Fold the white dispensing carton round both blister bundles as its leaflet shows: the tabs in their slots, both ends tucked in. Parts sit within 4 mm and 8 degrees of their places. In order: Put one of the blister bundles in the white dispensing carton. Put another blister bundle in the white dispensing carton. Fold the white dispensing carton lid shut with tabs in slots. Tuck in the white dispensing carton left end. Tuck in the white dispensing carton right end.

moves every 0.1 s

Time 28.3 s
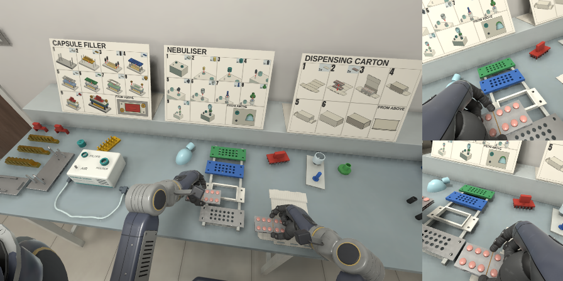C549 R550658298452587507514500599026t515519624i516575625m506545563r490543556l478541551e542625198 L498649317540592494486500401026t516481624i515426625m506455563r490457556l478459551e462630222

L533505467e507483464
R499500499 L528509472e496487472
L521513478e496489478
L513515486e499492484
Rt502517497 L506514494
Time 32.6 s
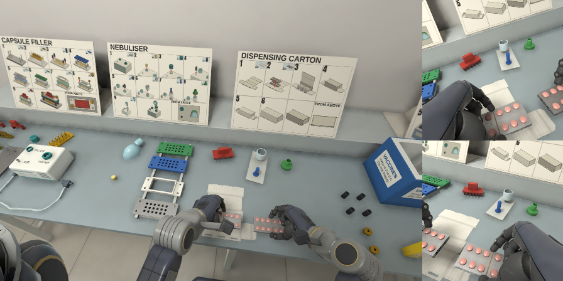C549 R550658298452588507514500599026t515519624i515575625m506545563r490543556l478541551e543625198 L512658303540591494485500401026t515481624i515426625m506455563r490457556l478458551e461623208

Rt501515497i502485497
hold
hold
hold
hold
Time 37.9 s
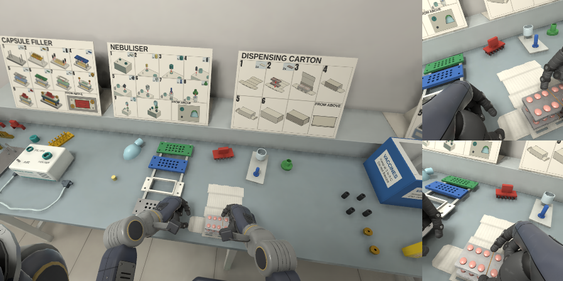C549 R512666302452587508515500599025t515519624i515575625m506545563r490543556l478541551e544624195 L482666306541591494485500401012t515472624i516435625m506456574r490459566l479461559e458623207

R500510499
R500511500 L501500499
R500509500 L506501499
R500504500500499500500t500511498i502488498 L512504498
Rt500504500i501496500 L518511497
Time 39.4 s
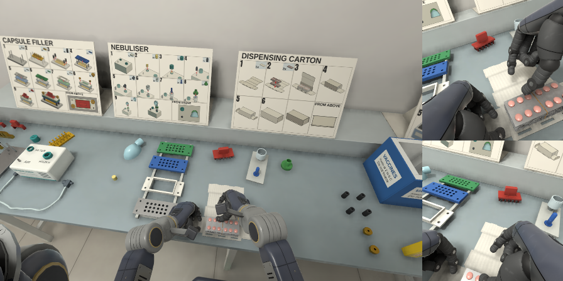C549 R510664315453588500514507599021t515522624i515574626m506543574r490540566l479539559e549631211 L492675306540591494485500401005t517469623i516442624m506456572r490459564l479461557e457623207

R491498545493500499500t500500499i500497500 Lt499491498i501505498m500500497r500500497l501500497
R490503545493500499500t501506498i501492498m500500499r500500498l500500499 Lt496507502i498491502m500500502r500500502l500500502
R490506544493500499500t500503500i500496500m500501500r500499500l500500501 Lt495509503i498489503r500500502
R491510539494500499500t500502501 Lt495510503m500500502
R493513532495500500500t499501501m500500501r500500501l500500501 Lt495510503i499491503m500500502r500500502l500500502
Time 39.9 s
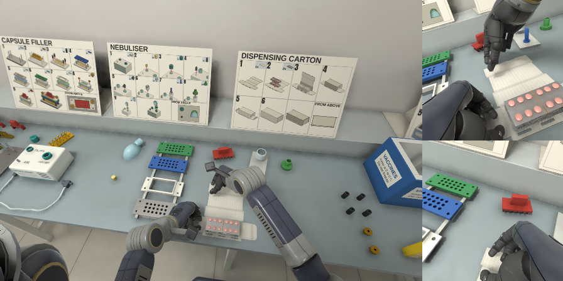C549 R505667337455588488514520597013t515527624i515566626m506544574r490540566l479539560e564633248 L492674306540591494485501401005t518468623i516440624m506456573r490460565l479461559e457623206

R495516521496500500500t500502500i500496499 Lt494510502i498491502
R497516512498500500500i500499500 Lt494511502i499491502
R498512505499500500500 Lt493511502i498490502
R499507501499500500500 Lt493512502
R500504499 Li498490502
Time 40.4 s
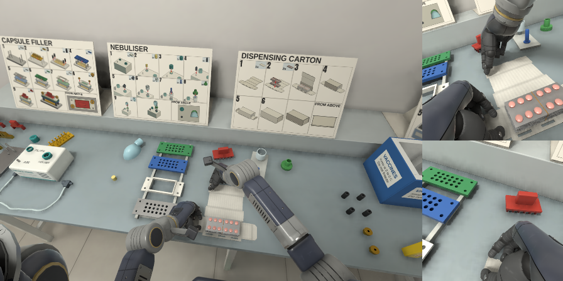C549 R503673342455588484514524596010t515529624i515564626m506543575r490540566l479539560e565630258 L492674306541591495485501401008t517469624i515437625m506456574r490460566l479461560e457623207

Lt492513501i498490501
Lt492513501
Ri499502499 Lt492514501
Lt492514501i499491501
R501502497500501499500 Lt492515501
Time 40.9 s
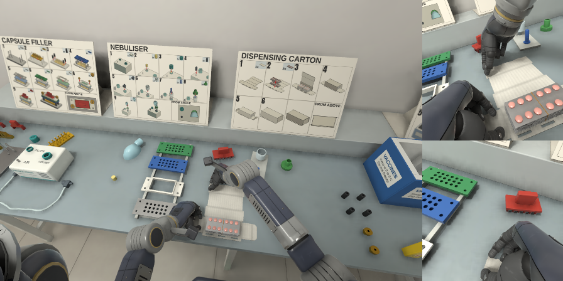C549 R504674342455588485514524596010t515529624i515564624m506543575r490540566l479539560e565630257 L492674306541591495485501401010t516470624i515434625m506456574r490460566l479461560e457623207

R502501496500502499500 Lt491515501
R502501495i499503501
R501501495 Lt491515502
R500500496 Li499494501
R500499497 Lt491515502
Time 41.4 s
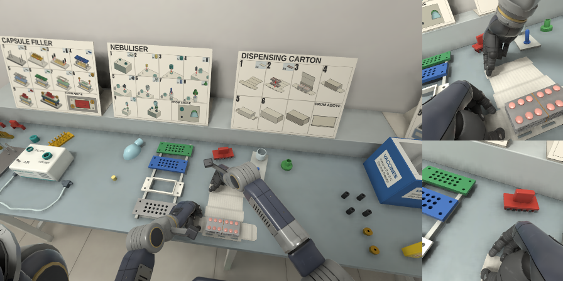C549 R504673340455588486516524596011t515529624i515566625m506543575r490540566l479539560e564631255 L492674306541591495485501401014t516471624i515429626m506456574r490460566l479461560e457623207

R499496497 Li499500500
R499492498499500500500 Lt490515501i500506499
R499488498498500501500i500498500e504498506 Li501507499
R500485498496500501500
R500484496496500501500i500496500 Lt489515500
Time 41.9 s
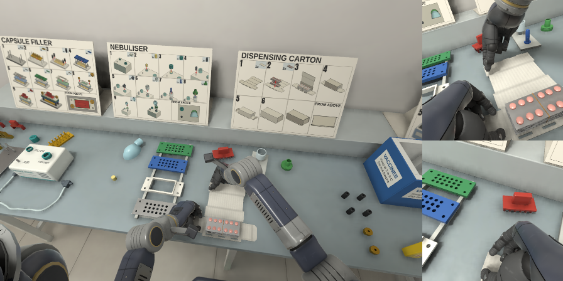C549 R504668339454587482516528595012t515529624i515568626m506543575r490540566l479539560e566630257 L492674306541591495485501401012t516472625i515433626m506456574r490460566l479461560e457623207

R498484495496499501500 Li500502500
R498485494495500500500i501494499
R498486493495500500500
R498488492i501492498
R498490491i501492498 Lt489513501
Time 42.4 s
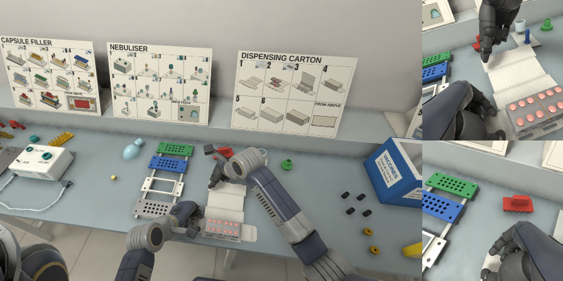C549 R503660336453585477516534593012t515529624i515568626m506543575r490540566l479539560e566629260 L492674306541591494485500401014t516474624i515434626m506456574r490460566l479461560e457623206

R498491490i501491498 Lt489512500
R498494491i501491498
R499501499 Lt489510500
R500509507i501491498
R501515512i500493498 Lt489509501
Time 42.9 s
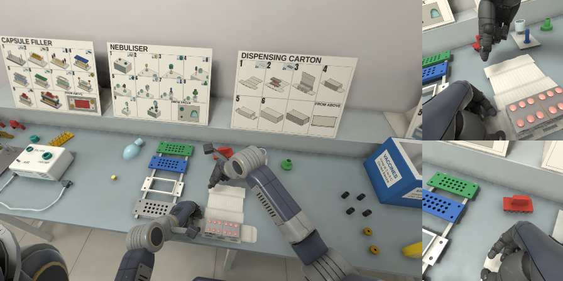C549 R504660336454585476515534593008t515529624i516560624m506543575r490540566l479539560e566629261 L492674306541591494485500401015t515475624i515434626m506456574r490460566l479461560e457623207

R502518514i499500500
R502517514i499505501 Lt489508500
R502514512i499506501 Lt489507500
R501508507
Lt489506500
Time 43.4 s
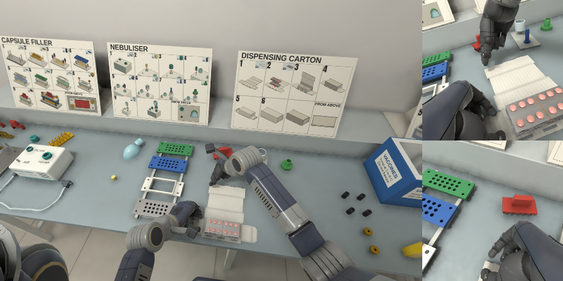C549 R504667342453585476515535593009t515529624i515564625m506543575r490540566l479539560e566627264 L492674306541591494485500401015t515475625i515434626m506456574r490460566l479461560e457623207

hold
Lt489506500
Lt489505500
L500504497500502501500
L500499497500503501500
L499498496501502500500t490505499
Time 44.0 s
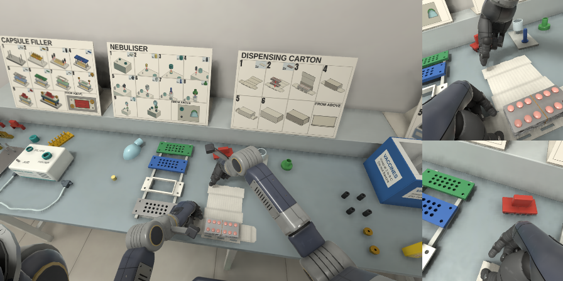C549 R504667342453585476515534593010t515529624i515564625m506543575r490540566l479539560e565627263 L492673305540591492483499401015t510475625i515434626m506456574r490460566l479461560e457623207

R500500499 L498500495t495503499
R500505498 L499504495t498501499
R501510497500501500500 L499507497t500500499
R500512496 L499510497t502499500
R500511496 L500512497t503499501
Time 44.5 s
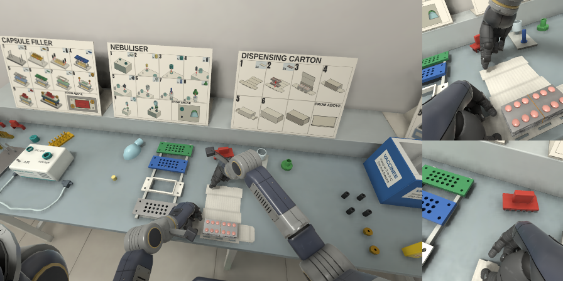C549 R505671342453585476516534592010t515529624i515564625m506543575r490540566l479539560e565628262 L492674305540591493483500401016t508476623i515434626m506456574r490460566l479461560e457622206

R499506495 L501512498t504498501
R500501494
R500497495 L503512497t504497501
R500494496
R500490497 Lt504496501
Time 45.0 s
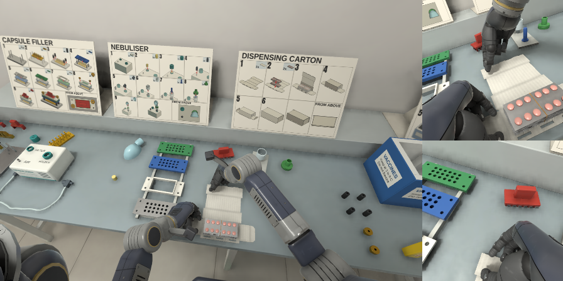C549 R505671339453585477516534593010t515529624i515566625m506543575r490540566l479539560e565629260 L491674305540592493483500402015t512475624i515434626m506456574r490460566l479461560e457623207

R500487496i500498500 Lt504496501
R500486495 Lt504495501
R499486493501500500500 Lt504495500
R499485490503500500500i501495499 Lt504494500
R499485487504500500500i501494499 Lt505494499
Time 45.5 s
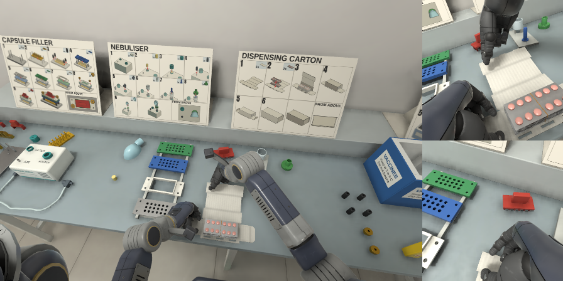C549 R504663336454586480517531593012t515529624i515569626m506543575r490540566l479539560e566630258 L491674305539592492483499402014t513474625i515434626m506456574r490460566l479461560e457623207

R498486485504500500500i501492499
R497488483505500499500e500504485 Lt505493499
R496492482506499499500i501489498
R496494481506499499500 Lt502494499
R495497479506499499500i501488497
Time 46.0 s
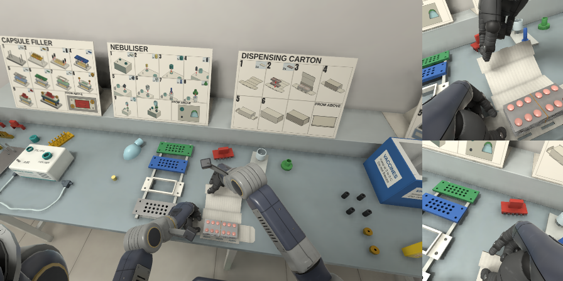C549 R503655329455589491518519597012t515529624i515569626m506543575r490540566l479539560e564633247 L491674305540591494483501401010t519471625i515436625m506456574r490460566l479461560e457622206

R495502478506499499500i501488497 Lt499496499i500497501
R495507478506499498500i501487497 Lt498497499i499497501
R496508482506500499500 Lt497498500i499496501
R497508488 Lt496499500
R498510493499500500500i500499499 Lt496500500i499495501
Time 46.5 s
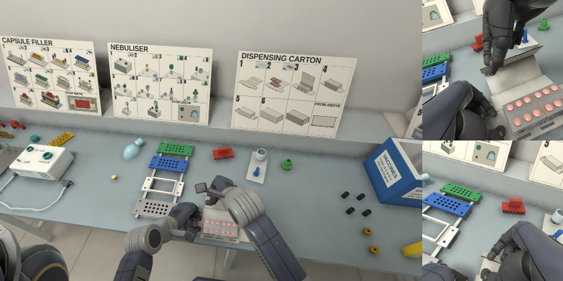C549 R501657320457590501518507598007t515529624i516558624m506543575r490540566l479539560e559635231 L492674305540591495483502401007t519468624i515436625m506456574r490460566l479461560e457622206

R499511498498500500500i499501500 Lt495502500
R500512501498499500500i499503501
R501512503i499504501 Lt494503500i499495501
R501511504499500500500i499504501 Lt493504500
R501511503 Li499494501
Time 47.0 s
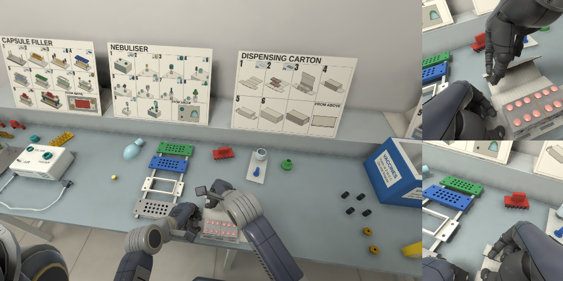C549 R501662320457590499517510598008t515529624i516561625m506543575r490540566l479539560e559635231 L492674305540591495483502401008t518469624i515436625m506456574r490460566l479461560e457622206

R501509503i499503501 Lt493505501
R500507502 Lt492505501i499494502
R500502501499500500500 Lt492506501
R500493501497500501500i499502500 Lt492507501
R501486504494500501500 Lt492507501
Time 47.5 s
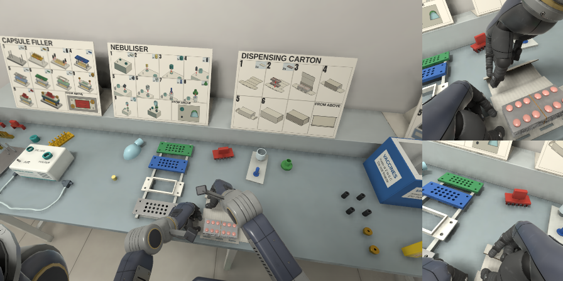C549 R501664321456590496517512598010t515529624i515565626m506543575r490540566l479539560e559635232 L492674305541591495483502401008t517469624i515436625m506456574r490460566l479461560e457622206

R502484511490500502500 Lt491508501i499493502
R502484516486500502500
R503487521486500502500i500499500 Lt491509501i499492501
R504490524489498502500t500495500i500503500 Lt491509501
R505492518496489502500t500487500i500512500 Lt491510501
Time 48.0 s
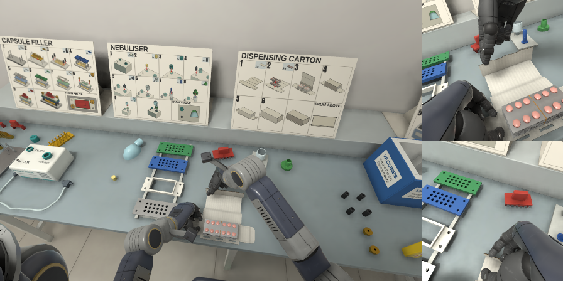C549 R502657328453586479516532593010t515529624i515565626m506543575r490540566l479539560e565630256 L492674305541591495483502401009t516470624i515435626m506456574r490460566l479461560e456622206

R505495509502479502500t500479500i500520500
R507498506506471503500t500479500i500521500e513493512 Lt491511501
R508499508507466503500
R509500509507464503500 Lt491512501
R508501508507464504500 Li500499500
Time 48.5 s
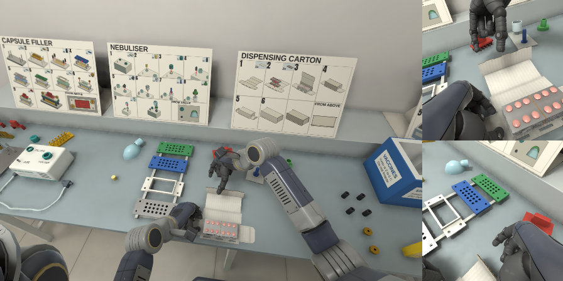C549 R507655334467586461462525589047t515504624i515589626m506543575r490540566l479539560e572625266 L492674305541591494483501401012t515470624i514429626m506456574r490460566l479461560e456622206

R508501507508464504500 Lt491513501i500504499
R507501507508464503500 Li501505499
R507502506508464503500
R507503506508465504500 Li500502500
R506505505507467504500
